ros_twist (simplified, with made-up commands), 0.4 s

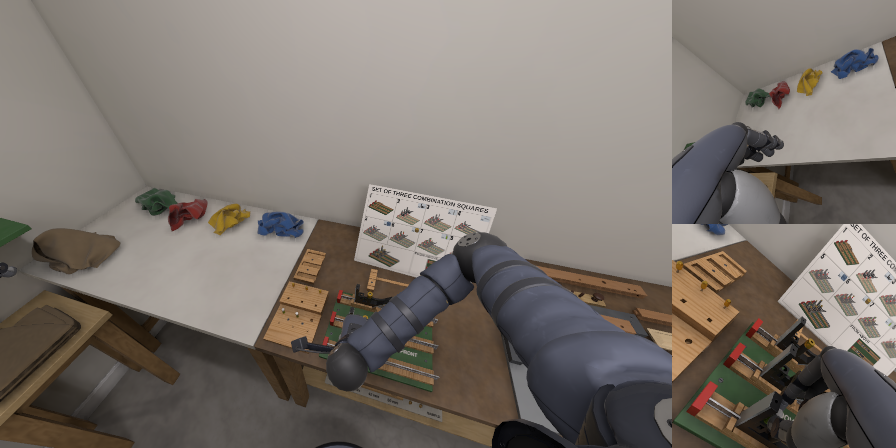R 378 -120 86, 6 -4 -100, 87 -49 7, 0, tips 15 36 124, 16 55 126, 7 43 67, -10 41 59, -22 41 54. L 371 370 479, 0 0 -100, -100 0 0, 96, tips 15 12 123, 21 -106 124, 4 -106 125, -13 -107 122, -28 -104 102. Base. Camera 131 -20 745, 72 -18 -68, -24 -97 0

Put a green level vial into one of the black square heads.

right_twist: {linear: {x: -0.001, y: 0.001, z: -0.026}, angular: {x: 0.00, y: 0.00, z: 0.00}}
right_gripper: {position: 0.000}
right_thumb: {thumb_x: 0.000, thumb_y: 0.000, thumb_z: 0.000}
right_index: {index_x: 0.000, index_y: 0.000, index_z: 0.000}
right_middle: {middle_x: 0.000, middle_y: 0.000, middle_z: 0.000}
right_ring: {ring_x: 0.000, ring_y: 0.000, ring_z: 0.000}
right_little: {little_x: 0.000, little_y: 0.000, little_z: 0.000}
left_twist: {linear: {x: 0.000, y: 0.000, z: 0.000}, angular: {x: 0.00, y: 0.00, z: 0.00}}
left_gripper: {position: 0.096}
left_thumb: {thumb_x: 0.000, thumb_y: 0.000, thumb_z: 0.000}
left_index: {index_x: 0.000, index_y: 0.000, index_z: 0.000}
left_middle: {middle_x: 0.000, middle_y: 0.000, middle_z: 0.000}
left_ring: {ring_x: 0.000, ring_y: 0.000, ring_z: 0.000}
left_little: {little_x: 0.000, little_y: 0.000, little_z: 0.000}
cmd_vel: {linear: {x: 0.000, y: 0.000}, angular: {z: 0.000}}
